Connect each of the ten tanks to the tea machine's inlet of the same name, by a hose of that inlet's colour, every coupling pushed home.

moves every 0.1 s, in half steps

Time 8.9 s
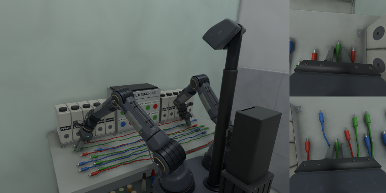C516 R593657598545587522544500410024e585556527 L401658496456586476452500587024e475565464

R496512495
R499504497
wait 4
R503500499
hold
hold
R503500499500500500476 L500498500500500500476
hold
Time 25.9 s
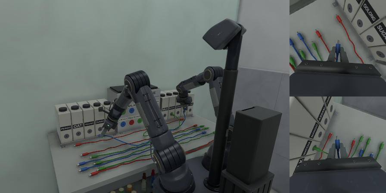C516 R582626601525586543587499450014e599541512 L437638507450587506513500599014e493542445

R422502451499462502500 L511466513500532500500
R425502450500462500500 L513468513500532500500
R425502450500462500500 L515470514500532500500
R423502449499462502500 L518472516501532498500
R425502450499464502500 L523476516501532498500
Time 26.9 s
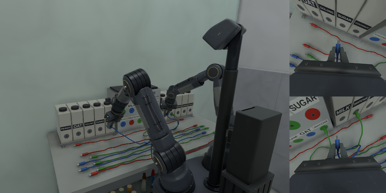C516 R540628574490587549598500520014e599537504 L448628516463586534567500574014e493539432

R426502448499462502500 L530508520500532500500
R423502446500464500500 L529514522500530500500
R414500441500466500500 L525518524500528500500
R410500436500474500500 L518524527500522500500
R408502435499486502500 L511528528500514500500
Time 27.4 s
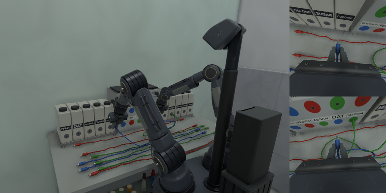C516 R518628559476587543587500549014e593538503 L455632523473586542584500554014e490540434

R408508440501494503500 L505532526
R407518449 L496532526
R414536472e422538502 L493530524
R431558505 L490528520
R457560525 L492524516
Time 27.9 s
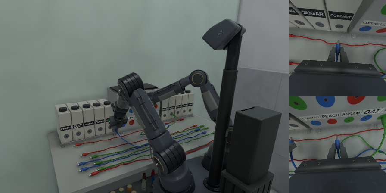C516 R494637550474587543586500552014e573546502 L453641530474587543586500552014e486545443

R475546527 L494518513
R490524517 L499508506
R500508507500500500500
hold
hold
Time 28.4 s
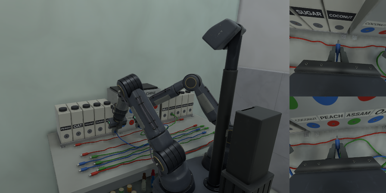C516 R490644554474587543586500552014e568551505 L452644532474587543585500552014e485546446

hold
hold
hold
R504500500
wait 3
L494498513
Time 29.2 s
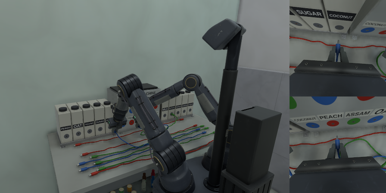C516 R491644554474587543586500552014e568551505 L452644532474587543585500552014e485546446

L486498524e482516515
L481498531
L479498534502500501500
L486498531
L489498522
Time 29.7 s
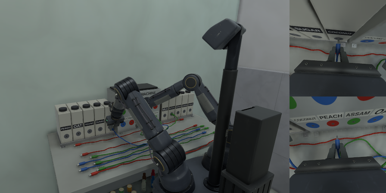C516 R491644554474587543586500552014e568551505 L447644540474586543585500552014e481551451

L492498516
L492496516
L490496520502500501500
L486496524503500502500
L483496527507500504500
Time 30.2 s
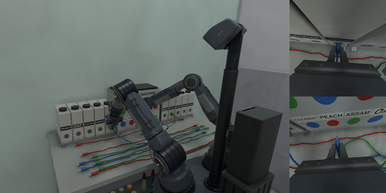C516 R491644554474587543586500552014e568551505 L445644544474587543586500552014e480553453

L481494531
L483494527507500504500
L485492526
L490494517505500503500
L496494507
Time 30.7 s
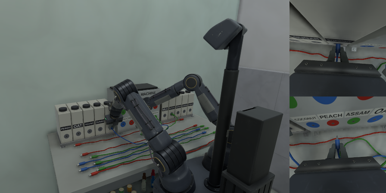C516 R491644554474587543586500552014e568551505 L445644544474587543586500552014e479554454

L500496500503500502500
L505496496502500501500
L505496496
hold
hold
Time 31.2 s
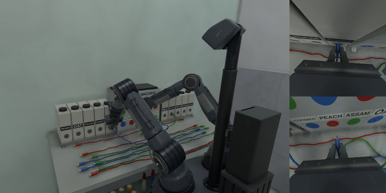C516 R490644555474587543586500552014e568551505 L445644544474586543586500552014e480553453

hold
hold
L505496496500500500510
hold
hold
hold
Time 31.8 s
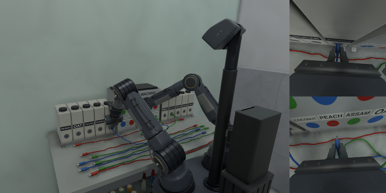C516 R491644554474587543586500552014e568551505 L445644543474586543586500552021e480553453

hold
hold
L503492495
L504482486
L505464468
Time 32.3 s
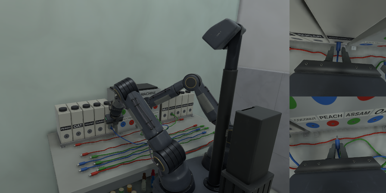C516 R491644554474587543586500552014e568551505 L446641541474586543586500552024e481551451

L507446450
L500438434500496500500
L486446422500490500500
R496498495 L476462420500482500500
R484498488 L468476425498472499500
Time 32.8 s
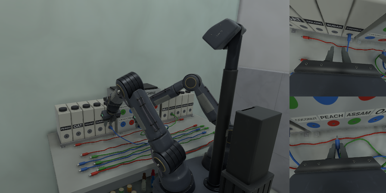C516 R490644554474587543586500552014e568551505 L442628522469586541580500560024e486543434

R470498480 L467486431498466499500
R460498474 L467486431500464500500
R455498470 L468486429500464500500
R455498470 L467486431500464500500
R459498475 L469488432498466499500
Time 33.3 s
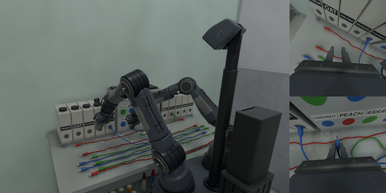C516 R478644547474587543586500552014e561556502 L432625503458586528555499583024e491539427

R466498479 L470488433497468501500
R479498485 L476488443499474502500
R491498492 L482490456500486500500
R499498497 L488494469500494500500
hold
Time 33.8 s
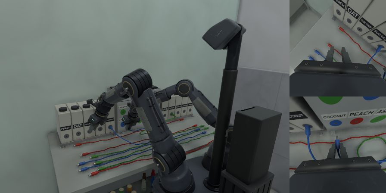C516 R474644544474587543585500552014e557558500 L427623491454587521542500591024e494537422

hold
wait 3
L504496500
hold
hold
hold
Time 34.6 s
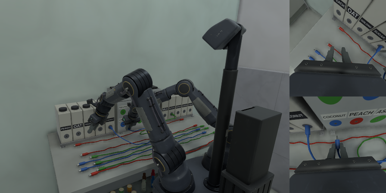C516 R474644544474587543585500552014e557558500 L427623492454587521542500591024e494537421

R494498510
R486498524
R480498533
R479498534
R484498530
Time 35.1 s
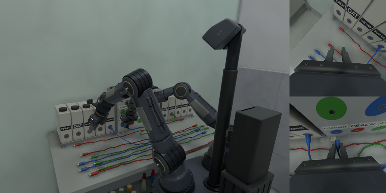C516 R469644551474587543586500552014e554563504 L427623492454587521542500591024e494537421

R487498522
R490498517
R491496515
R489498522503500502500
R487498525
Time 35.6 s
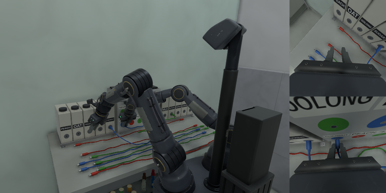C516 R467644555475587543586499552014e552568506 L427623491454586521542500591024e494537421

R485496528506500506500
R481496535
R484494530
R485494528
R491494518506500506500
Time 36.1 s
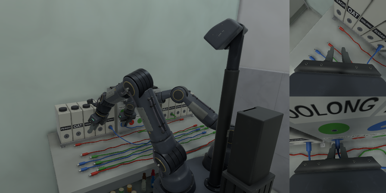C516 R466644556475587542586499552014e551570507 L427623491454586521542500591024e494537421

R498496508504500505500
R502496501502500504500
R505498496
R505498496
hold
